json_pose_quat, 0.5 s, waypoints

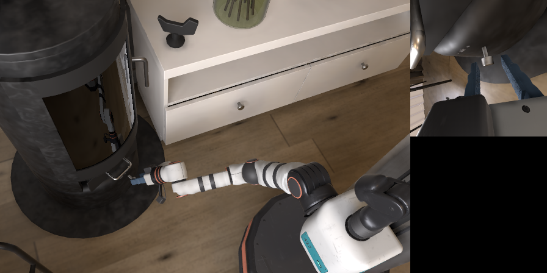R 481 -518 161, 65 -37 -67, -76 -40 -51, 44. Camera 589 57 1530, -28 -42 -87, -91 40 10
{"arm": {"position": [0.481, -0.518, 0.161], "rotation": [0.049, -0.735, 0.543, -0.403], "gripper": 0.044}}

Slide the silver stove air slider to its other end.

{"arm": {"position": [0.490, -0.530, 0.140], "rotation": [0.045, -0.733, 0.544, -0.406], "gripper": 0.033}}
